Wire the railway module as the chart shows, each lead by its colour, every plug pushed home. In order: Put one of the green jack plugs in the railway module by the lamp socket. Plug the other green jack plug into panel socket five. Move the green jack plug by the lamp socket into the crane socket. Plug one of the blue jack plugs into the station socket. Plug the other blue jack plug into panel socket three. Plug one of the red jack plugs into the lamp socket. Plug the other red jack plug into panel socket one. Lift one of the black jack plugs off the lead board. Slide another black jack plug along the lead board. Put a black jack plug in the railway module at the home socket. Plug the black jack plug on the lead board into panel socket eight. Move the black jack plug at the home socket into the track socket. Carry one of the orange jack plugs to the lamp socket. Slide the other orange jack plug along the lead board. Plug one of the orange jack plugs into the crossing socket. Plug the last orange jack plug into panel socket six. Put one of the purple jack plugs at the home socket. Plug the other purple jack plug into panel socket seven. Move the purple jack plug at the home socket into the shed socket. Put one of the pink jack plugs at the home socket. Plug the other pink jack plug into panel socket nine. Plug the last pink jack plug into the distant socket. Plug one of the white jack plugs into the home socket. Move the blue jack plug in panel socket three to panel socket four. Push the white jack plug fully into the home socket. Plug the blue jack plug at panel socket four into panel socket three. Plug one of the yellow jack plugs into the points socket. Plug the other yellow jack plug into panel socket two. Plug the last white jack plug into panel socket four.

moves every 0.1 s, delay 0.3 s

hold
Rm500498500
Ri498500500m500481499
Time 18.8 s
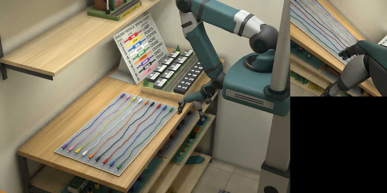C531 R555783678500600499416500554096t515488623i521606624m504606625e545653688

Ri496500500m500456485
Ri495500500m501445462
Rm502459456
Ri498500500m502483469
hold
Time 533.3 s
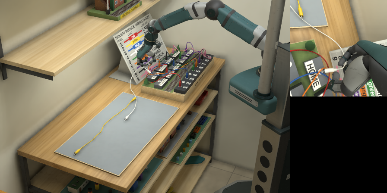C531 R509786807540589521410542493011t518529606i518565608m506544574e584693761

R495511501499484493500
R494513502499485494500
R496510502499490496500
hold
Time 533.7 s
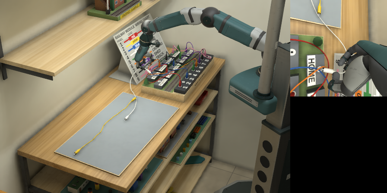C531 R507788808543585532419552471011t518529606i518565608m506544574e580703762

hold
hold
R502506501499501499500
R504511503498502497500
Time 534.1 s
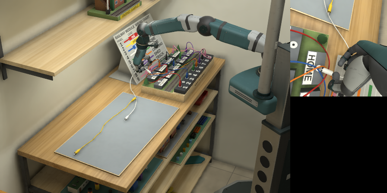C531 R506791808543583536426555462011t518529606i518565608m506544574e578710762

R506514504498502497500
R506513504499501498500
R506511504499501499500
R505509504
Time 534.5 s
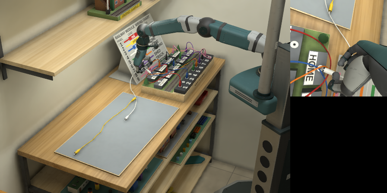C531 R507794809546582534427557462011t518529606i518565608m506544574e578715764

R504507503500501500500
R503505502
hold
hold
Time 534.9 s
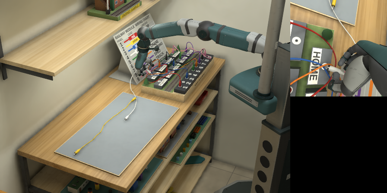C531 R509799811548582532427557462011t518529606i518565608m506544574e578717765

hold
hold
Rt500505500i500495500
hold
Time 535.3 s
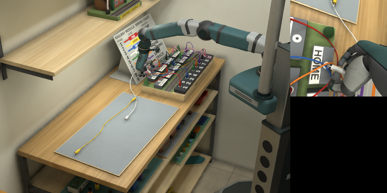C531 R510800811548582532427557463011t518529606i518565608m506544574e578717765

Ri501495500
Ri501495500
Rt500502500i501495500
Rt500499500i500495500
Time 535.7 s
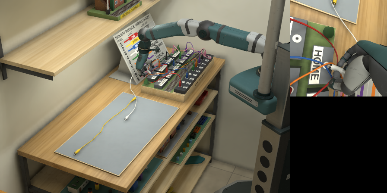C531 R510800811548582532427557463004t518533606i518560608m506544574e578717765

Ri500499499
Rt500504498i500495497m500500498
Rt500508497i501493496m500500497
Rm500500497
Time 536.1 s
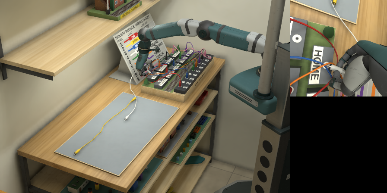C531 R510800811548582532427557463003t518532607i519556609m506544574e578717765

Rt501507497m500500497
Rm500500497
Rm500500497
Rm500500497
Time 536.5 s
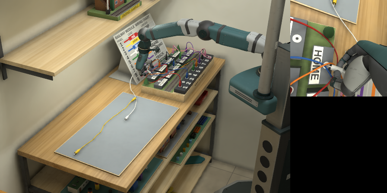C531 R510800811548582532427557463001t517534606i519556608m506544571e578717765

hold
Rt501507497i502492496m500500497
R498498502
R496496504m500500497
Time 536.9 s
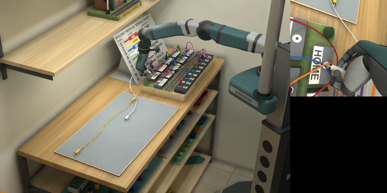C531 R510800811548582532427557463000t518534606i519556608m506544567e578717765

R496491504502500503500m500501498
R498486503504500507500t501508497m500501498
R500480501507499512500
R501480499509499515500
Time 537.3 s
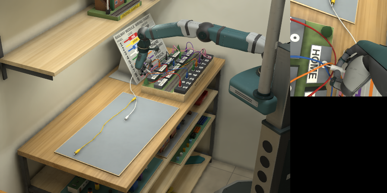C531 R508798812546582533426557463001t518534606i520556608m506544564e578717765

R503482497511498518500
R504486495512498519500
R506489494513498521500
R506491494513498521500
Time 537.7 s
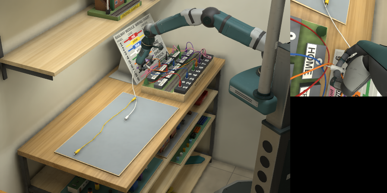C531 R508790812525585546415542469001t518535606i520556609m506545563e584693762

R507493495514498522500
R507495495514498522500
R508497495514498521500
R507499495513498519500
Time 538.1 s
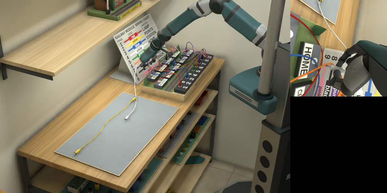C531 R509787811502580560407523472001t518535606i520556609m506545563e591678757

R508501495512499519500
R508504496511499517500
R505503498507499511500
hold
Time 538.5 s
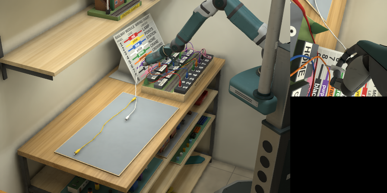C531 R512785809480564574404501473001t518535606i520556609m506545563e593675756

R500501500501500501500
hold
hold
hold
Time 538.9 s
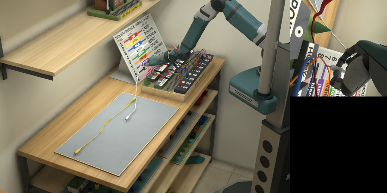C531 R513786809473557578404494472001t518535606i520556609m506545563e591677757

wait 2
R500507500
R499513499500500501500
R499514499
R499512499499500501500
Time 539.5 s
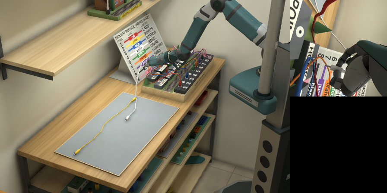C531 R513787809473557578404494472001t518535606i520556609m506545563e591678757

R501508500
R502506501
R502505501500500500500
R501504500
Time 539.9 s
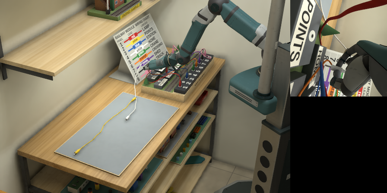C531 R512792808473557577404492472001t518535606i520556609m506545563e588682758

R501504500
R500504500
R500503500
hold
